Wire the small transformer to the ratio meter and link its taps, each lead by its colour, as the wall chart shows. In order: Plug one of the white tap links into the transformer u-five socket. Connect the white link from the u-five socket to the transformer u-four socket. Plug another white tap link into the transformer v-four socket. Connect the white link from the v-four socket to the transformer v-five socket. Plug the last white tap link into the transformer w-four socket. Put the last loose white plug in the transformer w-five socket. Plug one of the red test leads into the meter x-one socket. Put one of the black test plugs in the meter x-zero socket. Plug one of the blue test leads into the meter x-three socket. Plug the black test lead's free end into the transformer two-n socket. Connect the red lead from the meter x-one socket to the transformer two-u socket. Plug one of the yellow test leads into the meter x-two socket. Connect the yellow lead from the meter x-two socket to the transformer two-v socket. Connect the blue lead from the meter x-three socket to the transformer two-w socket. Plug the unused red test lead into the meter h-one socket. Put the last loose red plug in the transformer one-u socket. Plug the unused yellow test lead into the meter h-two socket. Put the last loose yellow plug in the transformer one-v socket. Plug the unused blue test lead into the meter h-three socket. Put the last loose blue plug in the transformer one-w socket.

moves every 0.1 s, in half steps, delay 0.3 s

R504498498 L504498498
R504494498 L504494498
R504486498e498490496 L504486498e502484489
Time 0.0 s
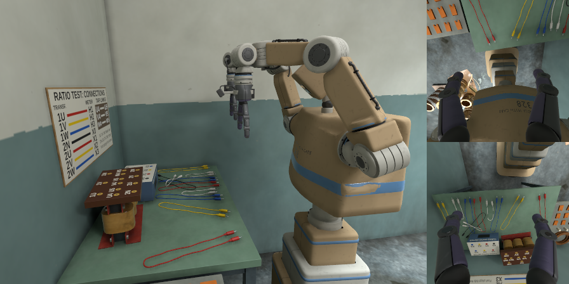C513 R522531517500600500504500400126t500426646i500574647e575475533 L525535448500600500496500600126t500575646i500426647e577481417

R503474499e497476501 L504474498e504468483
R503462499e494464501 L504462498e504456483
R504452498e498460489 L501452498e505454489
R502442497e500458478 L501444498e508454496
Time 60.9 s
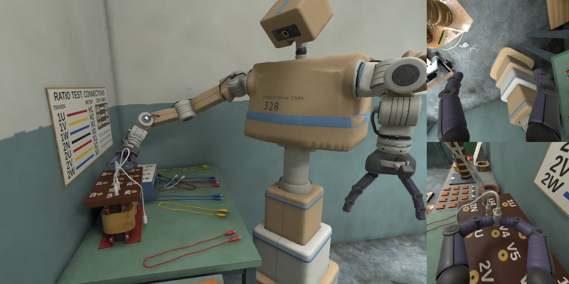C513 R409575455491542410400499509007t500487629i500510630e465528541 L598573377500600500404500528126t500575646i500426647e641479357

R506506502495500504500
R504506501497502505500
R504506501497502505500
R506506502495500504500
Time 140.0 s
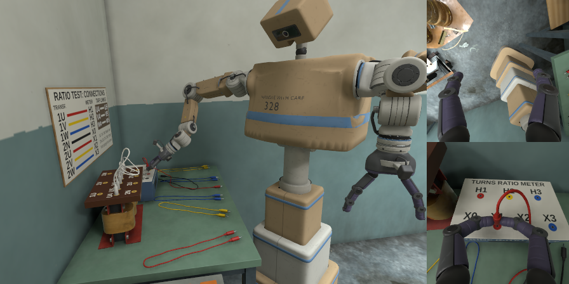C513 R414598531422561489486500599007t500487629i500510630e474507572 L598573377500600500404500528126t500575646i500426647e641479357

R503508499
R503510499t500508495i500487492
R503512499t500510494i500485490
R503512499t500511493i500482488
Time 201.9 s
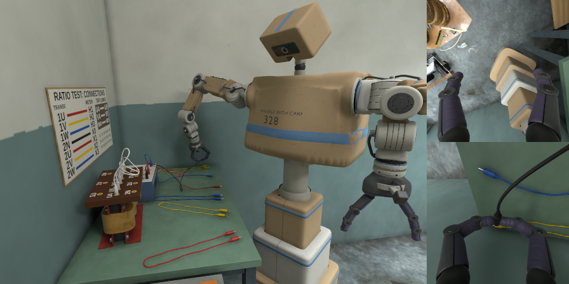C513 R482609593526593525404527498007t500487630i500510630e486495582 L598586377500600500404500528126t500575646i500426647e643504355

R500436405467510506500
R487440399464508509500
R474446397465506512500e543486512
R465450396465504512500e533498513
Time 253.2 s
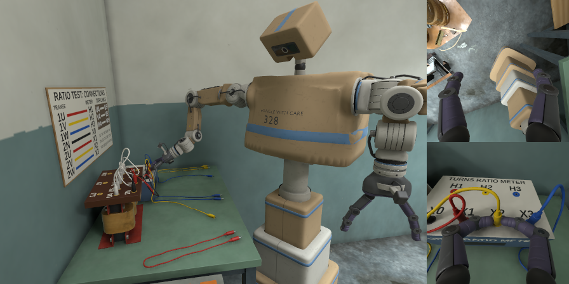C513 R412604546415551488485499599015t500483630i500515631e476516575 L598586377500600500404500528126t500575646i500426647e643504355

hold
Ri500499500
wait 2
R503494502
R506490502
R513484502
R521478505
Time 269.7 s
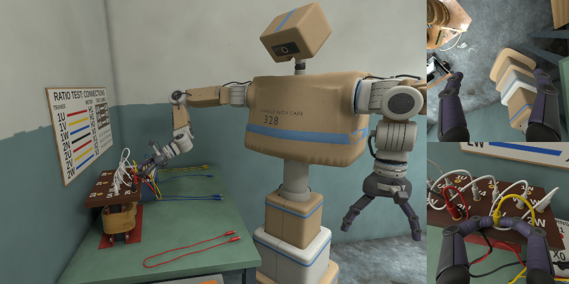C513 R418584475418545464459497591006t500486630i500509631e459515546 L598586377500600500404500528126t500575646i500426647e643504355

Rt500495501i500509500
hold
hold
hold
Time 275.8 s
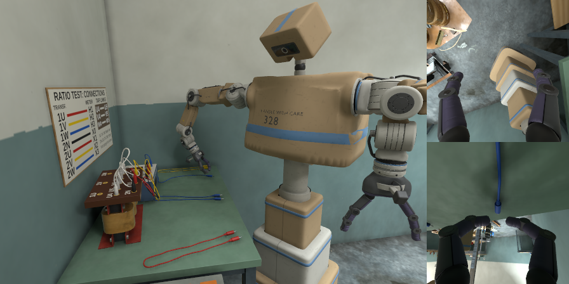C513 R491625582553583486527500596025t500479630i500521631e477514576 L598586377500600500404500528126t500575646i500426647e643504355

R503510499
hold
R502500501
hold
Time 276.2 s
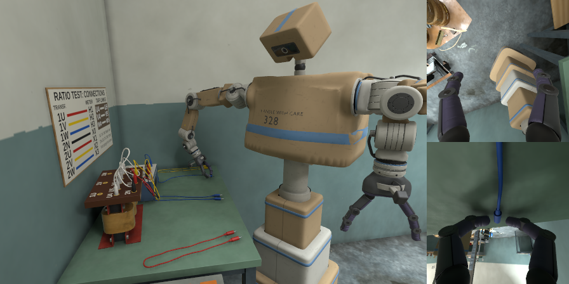C513 R493631581553584486526499597025t500479630i500521631e476519574 L598586377500600500404500528126t500575646i500426647e643504355

hold
Rt500503500i500495500
hold
Rt500503500
Rt500503500i500495500
hold
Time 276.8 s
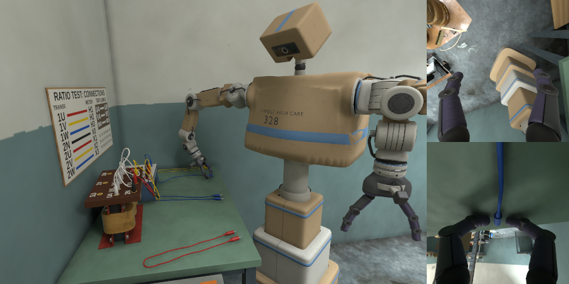C513 R493632581553584486526499597024t500479630i500520630e476519574 L598586377500600500404500528126t500575646i500426647e643504355

Rt500503501i500496501
Rt500503501i500496501
Rt500503501i500495501
Rt500499500i500499500
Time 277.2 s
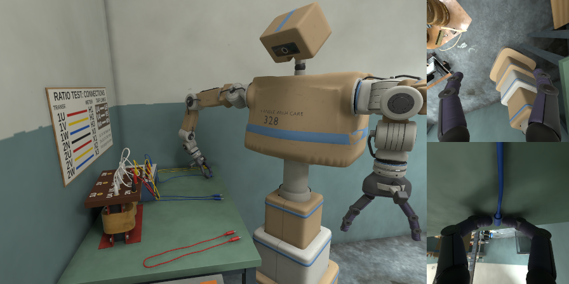C513 R493632581553584486526499597013t500484629i500513630e476519574 L598586377500600500404500528126t500575646i500426647e643504355

Rt500505497i500490494
Rt500511492i500481486
Rt500516489i500476481
Ri500477483
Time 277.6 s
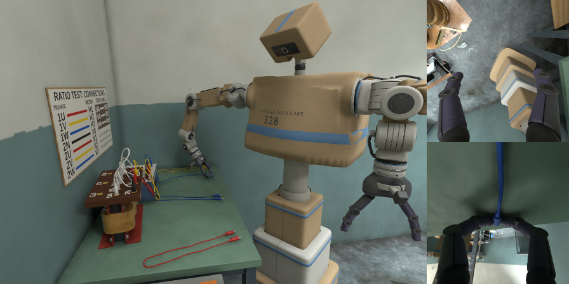C513 R493632581553584486526499597009t500485630i500511631e476519574 L598586377500600500404500528126t500575646i500426647e643504355

Rt500514492i500480487
Rt500510495i500485491
Rt500508496i500487493
Rt500510495i500484491
Rt500512493i500482488
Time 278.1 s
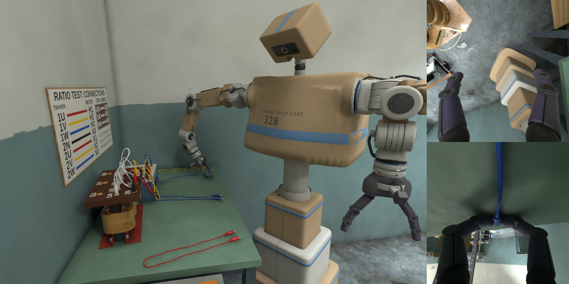C513 R493632581553584486526499597007t500486629i500510630e476519574 L598586377500600500404500528126t500575646i500426647e643504355

R503496499t500513492i500479486
R503492499t500515491i500477484
R503484499i500478485
R501470498t500511493i500483489
R499456494496500502500t500507496i500488493
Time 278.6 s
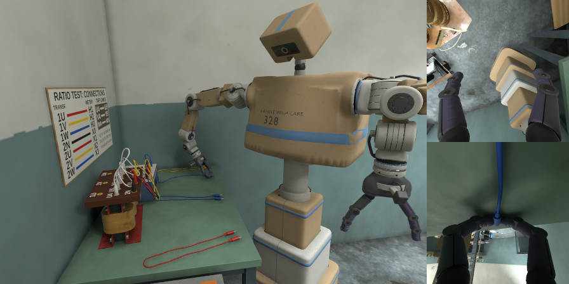C513 R493632581553584486526499597007t500486629i500510630e476519574 L598586377500600500404500528126t500575646i500426647e643504355

R494444481491500506500
R489436466486500510500t500508495i500486492e535442534
R479428449479502517500t500510494i500484490e545434533
R475424434471502521500t500512492i500482487e552436533
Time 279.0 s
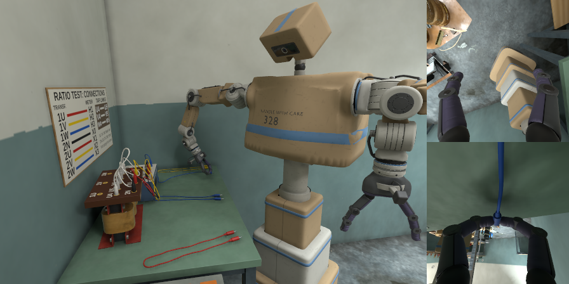C513 R492625580552584485526501597007t500486630i500510631e478514577 L598586377500600500404500528126t500575646i500426647e643504355

R469422425470500523500t500514491i500479485
R464422415469498525500t500515490i500477483
R462428413471496524500t500516489i500475481
R462428411473494525500
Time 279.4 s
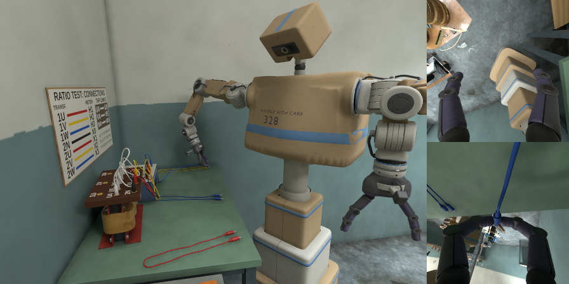C513 R487610568540587471524520595007t500486630i500510630e487500584 L598586377500600500404500528126t500575646i500426647e643504355

R459430411476492525500
R456432412479492524500e526490508
R455432411480492525500e522498508
R452434414481492528500e516506509
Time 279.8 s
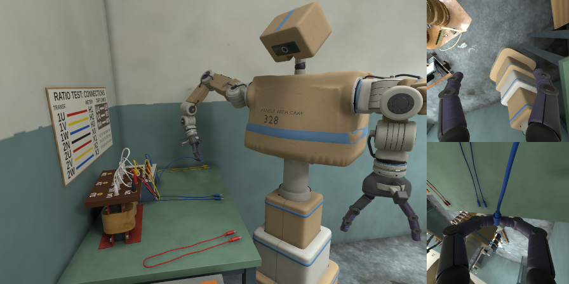C513 R478595549525586456515542590007t500486630i500510630e497491588 L598586377500600500404500528126t500575646i500426647e643504355

R448440420484492530500
R444444425489490534500t500515490i500477483
R444456437496490538500t500516489i500476482
R441466448502492543500t500514490i500478484
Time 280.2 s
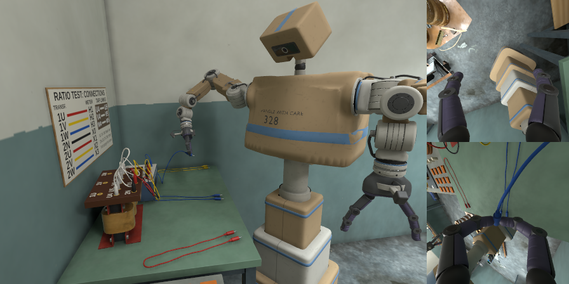C513 R467581530512583446499555584007t500486630i500510630e502490589 L598586377500600500404500528126t500575646i500426647e643504355

R438476455508494544500t500516489i500476482
R435480460513494548500i500475481
R435484460515496552500
R435486460515498552500
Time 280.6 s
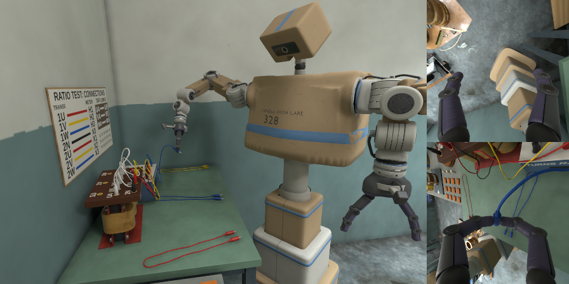C513 R454573517492583445478552583007t500486630i500510630e500491589 L598586377500600500404500528126t500575646i500426647e643504355

R435484457514498551500
R434482455513500552500
R441484455511504551500
R449486458509506550500
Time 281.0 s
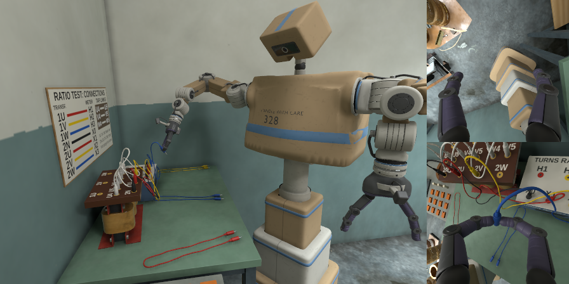C513 R439570508464581453460532586007t500486630i500510630e493494586 L598586377500600500404500528126t500575646i500426647e643504355

R457490463508508544500
R461494466506508538500
R463504472505506525500
R466514479501504516500
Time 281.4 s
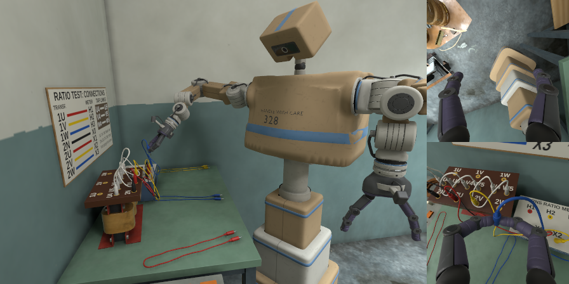C513 R425567499436566460455510589007t500486630i500510630e483501580 L598586377500600500404500528126t500575646i500426647e643504355

R472522484
R478526490501502503500
R486524493t500515489i500477483
R491520496t500514491i500479486
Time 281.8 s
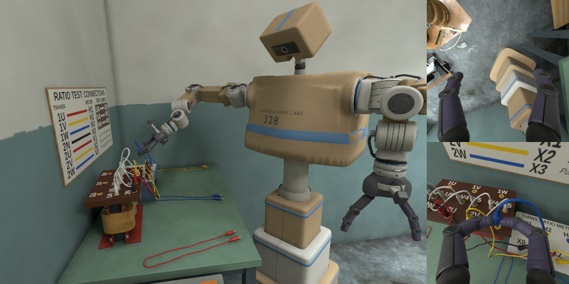C513 R417568493425556464457501590007t500486630i500510630e476508574 L598586377500600500404500528126t500575646i500426647e643504355

R497514498t500510493i500484490
R499506497t500508495i500488493
hold
R502498501
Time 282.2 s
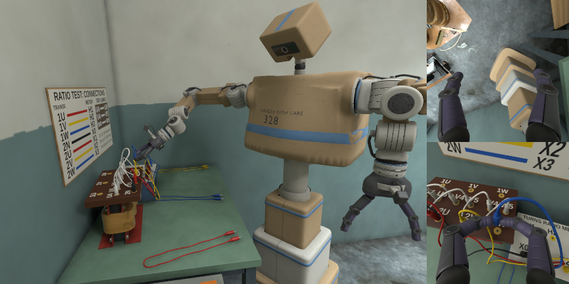C513 R413574492425556465458500591007t500486630i500510631e473512572 L598586377500600500404500528126t500575646i500426647e643504355

hold
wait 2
R503498502501500503500
R503502502
R505506503499500504500
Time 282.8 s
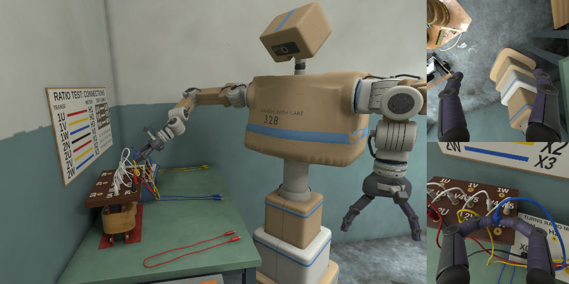C513 R413574491425555465458500591007t500486630i500510631e473513571 L598586377500600500404500528126t500575646i500426647e643504355

R505506503
R505504503499500504500t500509495i500486492
R505506503499500504500
R505506503499500504500
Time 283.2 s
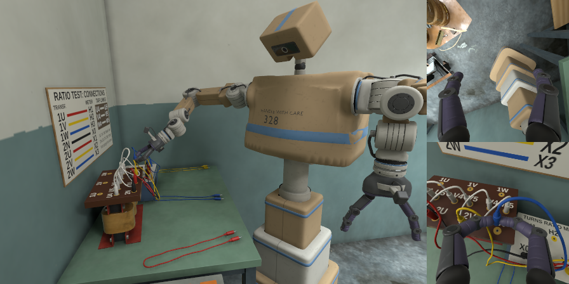C513 R413576492424554465458499591007t500486630i500510631e473513571 L598586377500600500404500528126t500575646i500426647e643504355

R505506506501500506500
R504506505
hold
hold
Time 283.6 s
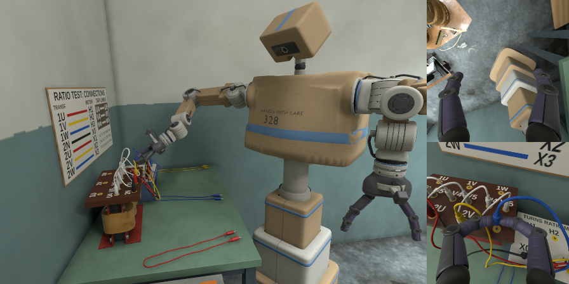C513 R414577492422552465458498591007t500486630i500510631e473514571 L598586377500600500404500528126t500575646i500426647e643504355

hold
R503494499
R501490498
R498486499
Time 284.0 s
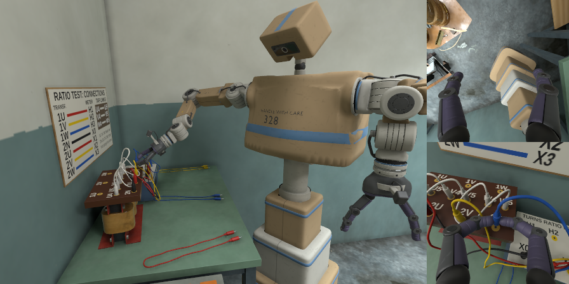C513 R414578493421551465458497591007t500486630i500510631e473515571 L598586377500600500404500528126t500575646i500426647e643504355

R497482501
R498482499
R498486499
R500490500
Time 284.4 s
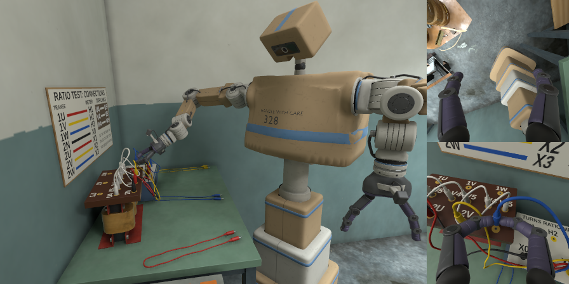C513 R413577493421551465458497591007t500486630i500510631e473514571 L598586377500600500404500528126t500575646i500426647e643504355

R500492500
hold
hold
hold
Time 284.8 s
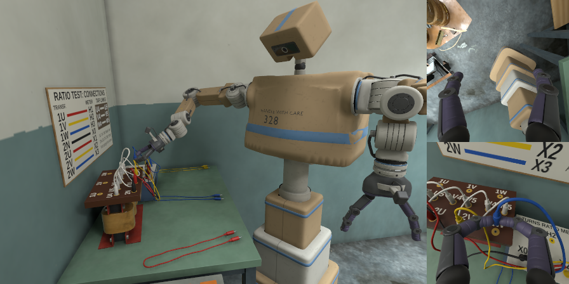C513 R413575492421551465458497591007t500486630i500510631e473513572 L598586377500600500404500528126t500575646i500426647e643504355

R503500502
R504502501
R506504502
R506506502
R506506502
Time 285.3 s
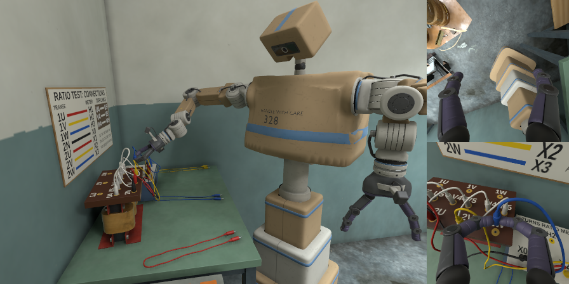C513 R413575492421551465458497591007t500486630i500510631e473513572 L598586377500600500404500528126t500575646i500426647e643504355

R506504502501500498500
R506504502
R504504501
R503508502
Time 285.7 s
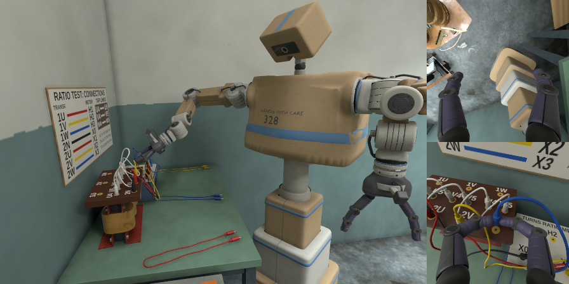C513 R413577493421551465458497591007t500486630i500510631e473514571 L598586377500600500404500528126t500575646i500426647e643504355

R503508502
R503508502
R505514503501500498500
R513532509503500495500
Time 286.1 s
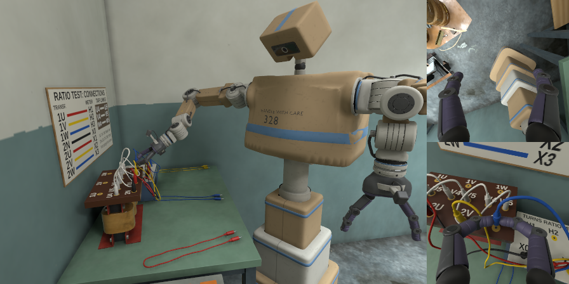C513 R414578493422552465458497591007t500486630i500510631e473514571 L598586377500600500404500528126t500575646i500426647e643504355

R520538506502500494500
R519536511503500495500t500510494i500485491
R492494497499500504500t500512493i500482488
R481480492497500508500t500510496i500486491
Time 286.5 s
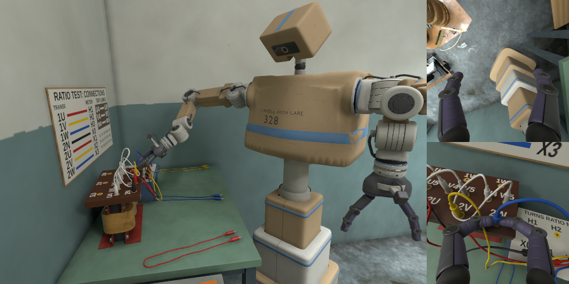C513 R416584494423554466458498591007t500486630i500510631e472516570 L598586377500600500404500528126t500575646i500426647e643504355

R487492494t500511495i500485490
R491504499t500512494i500483488
R494508498t500501504i500499504
R494508498e487490487 Le500502500
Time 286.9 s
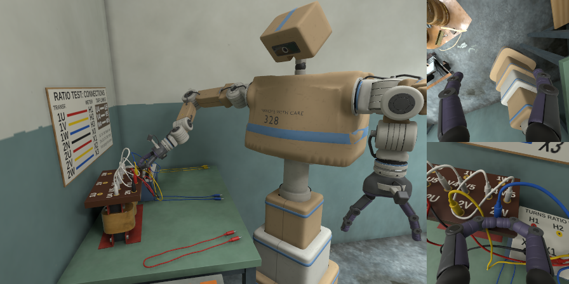C513 R415583493423553465458498591000t500492626i500503627e472517570 L598586377500600500404500528126t500575646i500426647e643504355

R493506500e481476478
Rt500498501i500497502e481470475
Re480474479
hold
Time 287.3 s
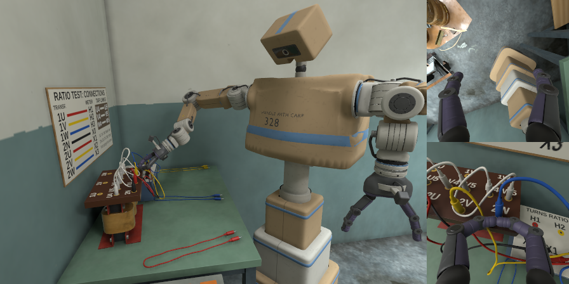C513 R416584493423553465458498591000t500491630i500504629e472518570 L599586377500600500404500528126t500575646i500426647e643505355

Rt500504498i500498499
Ri500499500
hold
hold
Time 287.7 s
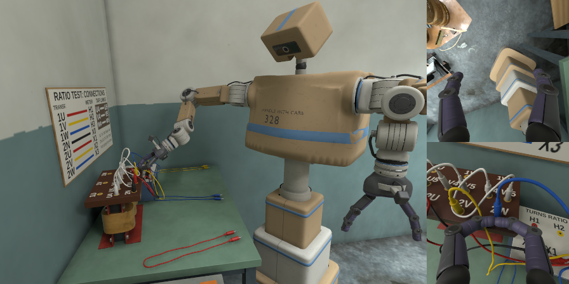C513 R416584493422552465458498591000t500489629i500501628e470514567 L599586377500600500404500528126t500575646i500426647e643503355

R493502500500504500500t500502500i500500501
R497502501500510500500t500497501i500508503
R502500501500516500500t500491502i500516503
R506498502500520500500t500490501i500517503
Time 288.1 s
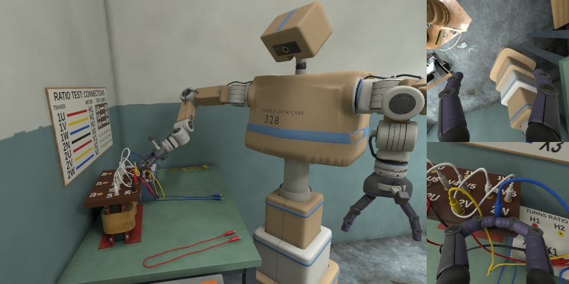C513 R416584493422552465458498591000t500489629i500503627e470514567 L599586377500600500404500528126t500575646i500426647e643503355

R509492501500522500500t500491501i500517504e485502475
R512488501500522500500t500494500e486506478
R511486502502516501500t500495501i500503501e488500475
R505488503501510503500t500498500i500499500e489498480
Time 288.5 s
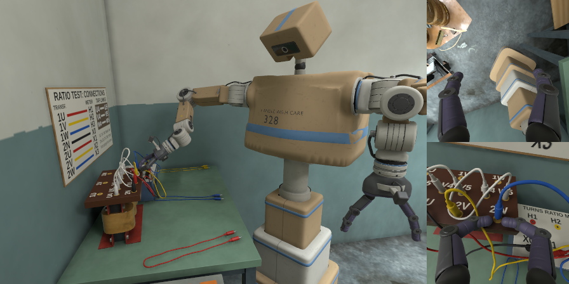C513 R416584493419552474469498595018t500481630i500516629e467513563 L598586377500600501404500528126t500575646i500426647e643503355

Rt500501500
Rt500503500
hold
hold
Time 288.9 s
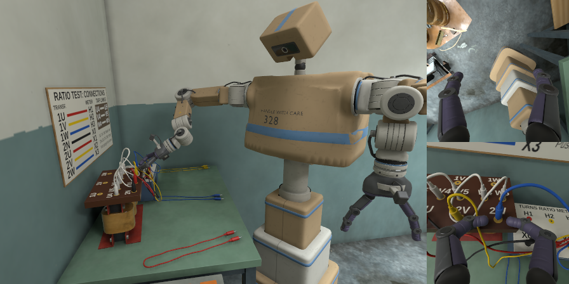C513 R417582493416551483478498598029t500476630i500521631e465514559 L598586377500600500404500528126t500575646i500426647e643504355

hold
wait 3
R502498504
hold
hold
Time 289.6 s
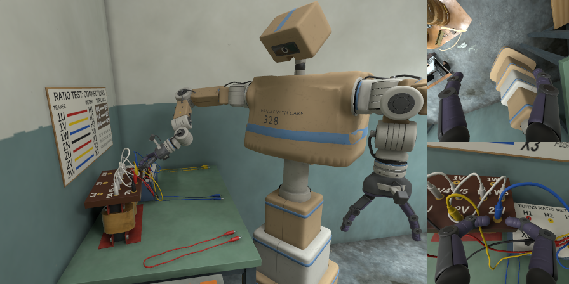C513 R417582493416551483479497598025t500479630i500521631e465514559 L598586377500600500404500528126t500575646i500426647e643504355

hold
R497496501
R490496500500502500500
R486494500
R486492500
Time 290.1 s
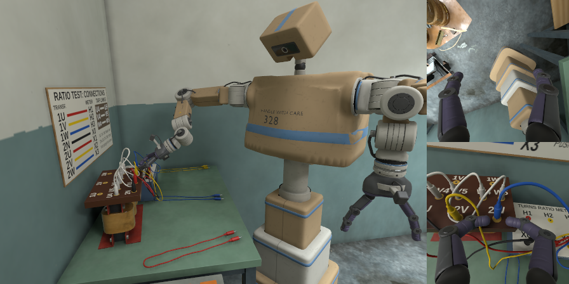C513 R417582493416551483479498598025t500479630i500521631e465514559 L598586377500600500404500528126t500575646i500426647e643504355

R490494500498500499500
R494496501
hold
R500496500
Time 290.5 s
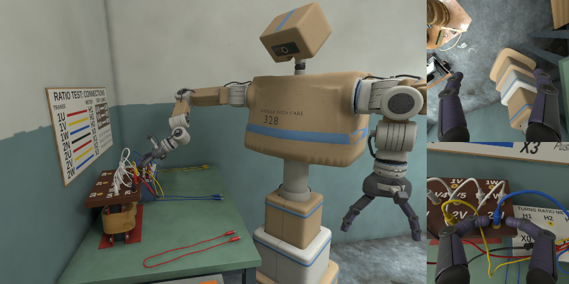C513 R414582493416552484479498598025t500479630i500521631e464514558 L598586377500600500404500528126t500575646i500426647e643504355

hold
hold
hold
Rt500504500i500495500
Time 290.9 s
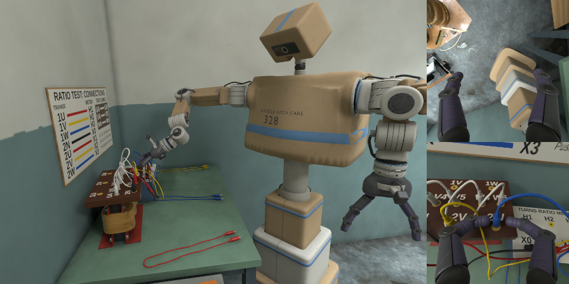C513 R413581493416552483479498598025t500479630i500521631e464513558 L598586377500600500404500528126t500575646i500426647e643504355

hold
Ri500495500
Rt500503500i500495500
Rt500503500i500495500
Rt500503500i500495500
Rt500504500i500495500
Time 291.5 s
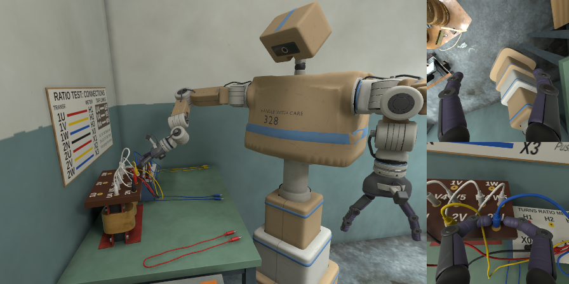C513 R413581493416552483479498598017t500483630i500516631e464513558 L598586377500600500404500528126t500575646i500426647e643504355

Rt500502498i500495497
Rt500509494i500485491
Rt500516489i500476483
Rt500517488i500475481
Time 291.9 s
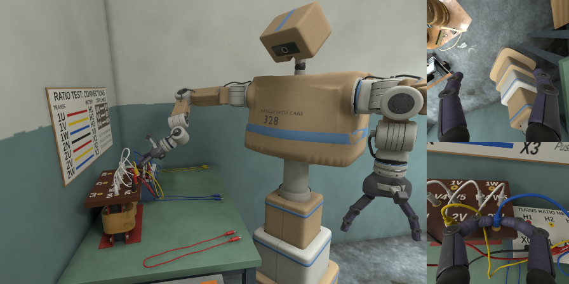C513 R413581493416552483479498598010t500485631i500512631e464513558 L598586377500600500404500528126t500575646i500426647e643504355

Rt500517489
Ri500475482
hold
hold
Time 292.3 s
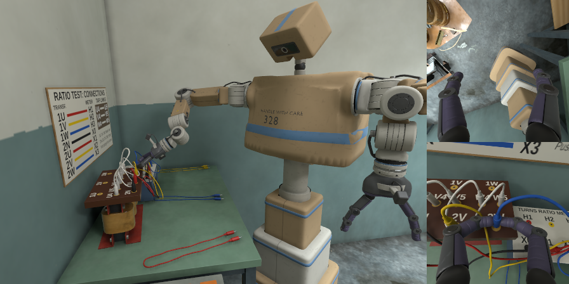C513 R413582493416552483479498598006t500487629i500510630e464513558 L598586377500600500404500528126t500575646i500426647e643504355

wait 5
R503496502
hold
hold
R502496501
R502498501
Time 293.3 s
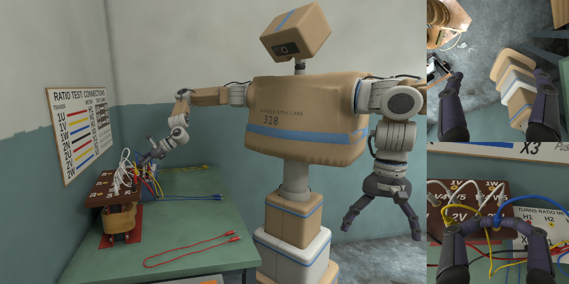C513 R413581493416552483479498598006t500487629i500510630e464513558 L598586377500600500404500528126t500575646i500426647e643504355

R503504502
R503510502
R503512502
R503514502
